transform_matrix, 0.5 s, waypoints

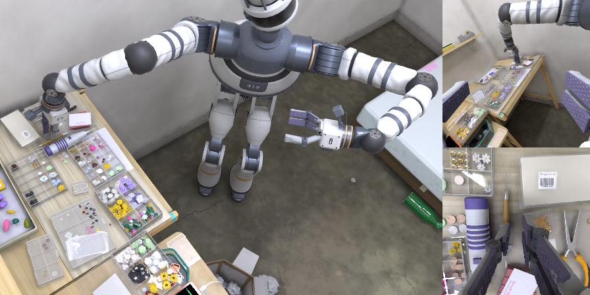R 339 -622 33, 6 -20 -98, -70 -70 10, 17. L 355 89 298, -11 -98 -15, -90 16 -41, 120. Camera 1114 -130 1285, -55 4 -83, -12 98 13
right matrix: 0.708 -0.703 0.065 0.339 -0.681 -0.704 -0.204 -0.622 0.189 0.101 -0.977 0.033; gripper: 0.017
left matrix: -0.432 -0.895 -0.108 0.355 -0.092 0.163 -0.982 0.089 0.897 -0.415 -0.153 0.298; gripper: 0.120

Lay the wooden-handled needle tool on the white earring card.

right matrix: 0.638 -0.770 0.024 0.343 -0.753 -0.630 -0.188 -0.607 0.160 0.102 -0.982 0.027
